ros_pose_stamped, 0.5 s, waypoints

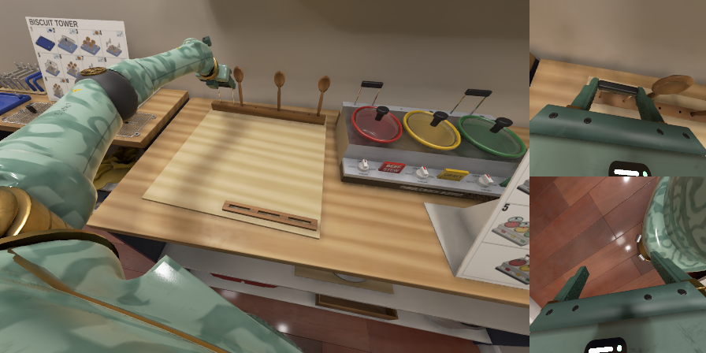R 83 -323 407, -26 0 -97, -1 100 0, 110. L 733 556 970, 69 20 -70, 28 -96 0, 65. Base. Head 30 50. Camera 157 39 1309, 56 32 -77, 50 -87 0
right_pose: {position: {x: 0.0832, y: -0.3234, z: 0.4074}, orientation: {x: 0.004, y: -0.991, z: 0.000, w: 0.130}}
right_gripper: {position: 0.1100}
left_pose: {position: {x: 0.7329, y: 0.5562, z: 0.9696}, orientation: {x: -0.912, y: -0.131, z: -0.385, w: 0.057}}
left_gripper: {position: 0.0650}
base: {forward: 0.0000, left: 0.0000, turn_left: 0.000}
head: {pan: 0.525, tilt: 0.873}

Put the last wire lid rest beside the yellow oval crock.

right_pose: {position: {x: 0.0832, y: -0.3234, z: 0.4073}, orientation: {x: 0.004, y: -0.991, z: 0.000, w: 0.130}}
left_pose: {position: {x: 0.7300, y: 0.5641, z: 1.0081}, orientation: {x: -0.909, y: -0.144, z: -0.390, w: 0.027}}
left_gripper: {position: 0.0591}
